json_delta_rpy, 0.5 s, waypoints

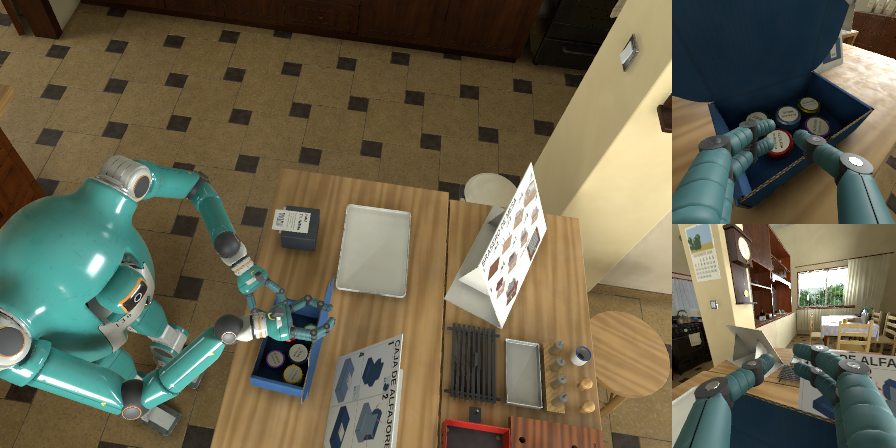R 625 137 1108, 85 53 1, 53 -85 0, 20, tips 0 -19 145, 12 18 146, -12 18 146. L 457 176 888, 79 -36 -50, -42 -91 0, 20, tips 0 19 145, 12 -18 147, -12 -18 147. Base. Camera 793 -366 2356, -17 51 -84, 92 39 5

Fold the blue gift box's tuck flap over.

{"right": {"position": {"x": -23.5, "y": 22.1, "z": -13.6}, "rotation": {"roll": 0.0, "pitch": -0.5, "yaw": -4.0}, "thumb": {"thumb_x": 0.0, "thumb_y": 0.0, "thumb_z": 0.1}, "index": {"index_x": 0.0, "index_y": 0.3, "index_z": 0.1}, "middle": {"middle_x": 0.0, "middle_y": 0.3, "middle_z": 0.1}}, "left": {"position": {"x": -6.5, "y": 35.7, "z": -12.1}, "rotation": {"roll": 0.1, "pitch": 0.0, "yaw": -2.9}, "thumb": {"thumb_x": 0.0, "thumb_y": 0.3, "thumb_z": 0.1}, "index": {"index_x": 0.0, "index_y": -0.3, "index_z": 0.1}, "middle": {"middle_x": 0.0, "middle_y": 0.2, "middle_z": -0.6}}, "base": {"forward": -0.3, "left": 0.1, "turn_left": 0.0}}
